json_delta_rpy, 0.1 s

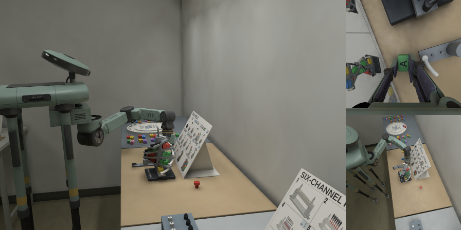R 627 -129 876, -8 -13 -99, -86 50 0, 23. Base. Camera 38 -1697 1478, 36 91 -20, 93 -38 -2

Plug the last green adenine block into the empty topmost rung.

{"arm": {"position": {"x": -0.5, "y": -0.9, "z": 7.0}, "grip": 0.00}}
